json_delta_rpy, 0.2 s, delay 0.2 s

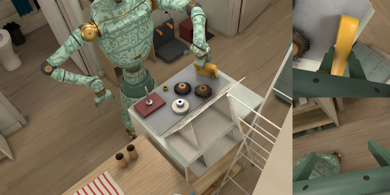R 285 -336 785, 35 4 -93, 9 -100 -1, 110. L 569 234 1036, -16 34 -93, -40 84 37, 29. Base. Camera 1426 -504 2113, -61 24 -76, 52 84 -15

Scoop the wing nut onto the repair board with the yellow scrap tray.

{"left": {"position": {"x": 2.6, "y": -4.8, "z": -1.4}, "rotation": {"roll": 1.9, "pitch": 1.2, "yaw": -0.1}, "grip": 0.18}}
